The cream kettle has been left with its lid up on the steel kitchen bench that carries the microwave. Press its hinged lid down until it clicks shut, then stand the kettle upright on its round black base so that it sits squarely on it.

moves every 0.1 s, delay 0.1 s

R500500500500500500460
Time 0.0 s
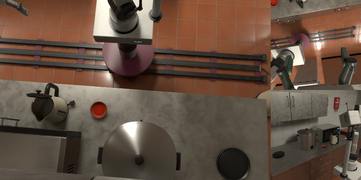C579 R365724377500600500400500507126e476691433

R501503496499500500460
R503508489499500500460
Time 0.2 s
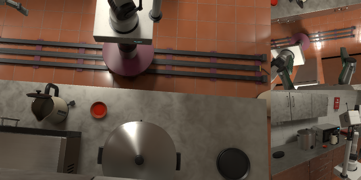C579 R365724377500600500400500507120e476691433

R507516477498501500460
R510524465496501500460
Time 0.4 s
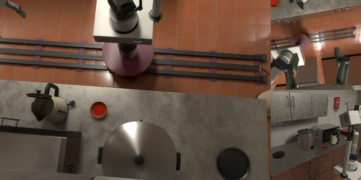C579 R365726375500600499400500507094e476691433

R512530456495502501460
R514534451494502501469
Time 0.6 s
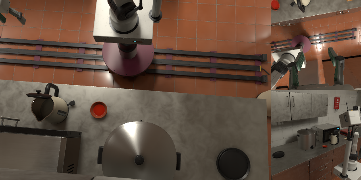C579 R367730369500600497400500508066e476691433

R515536448493502501500
R515537447493502500500
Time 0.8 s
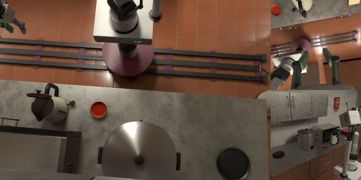C579 R369736360499600494400499509042e477691433

R515537447493502500500
R515538446493502500500
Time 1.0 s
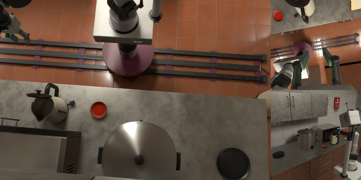C579 R372742351499599490401500510042e476691433

R515538446493501501500
R515537446493501501500
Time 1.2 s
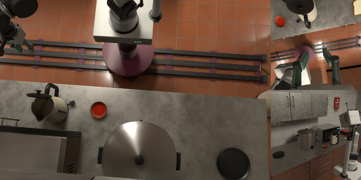C579 R374749342498599487401500511042e475691432

R515536448493502501500
R514534451493502500500
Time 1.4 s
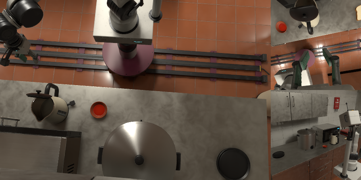C579 R377755333497598483401499512042e474691430

R512529458494501500500
R509522468496501500500
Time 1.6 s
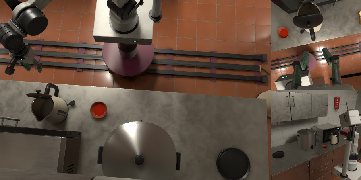C579 R379761325497598479401500513042e472691429

R506514480497501500500
hold
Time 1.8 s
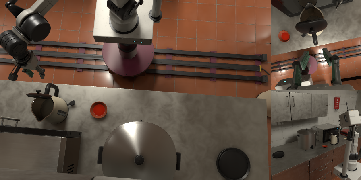C579 R381765319497597477401500514042e471691427

hold
hold
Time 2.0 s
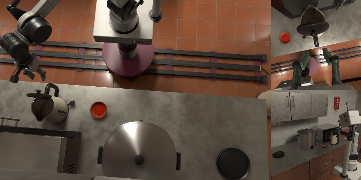C579 R381766318497597476401500514042e470692426

R499501499
R499505493
R498510485
